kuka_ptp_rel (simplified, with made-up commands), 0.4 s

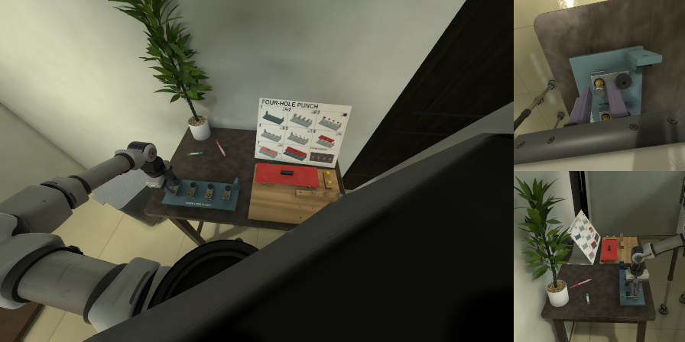R joints -57 99 113 97 84 66 83, 749 111 74, 1 0 -100, 86 -50 1, 25. Torso joints 670. Camera 235 -35 704, 53 -28 -80, -47 -88 0

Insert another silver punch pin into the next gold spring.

PTP_REL {A1 -0.28, A2 1.51, A3 -1.09, A4 1.93, A5 -0.87, A6 0.74, A7 -1.28}
GRIP(30.1)
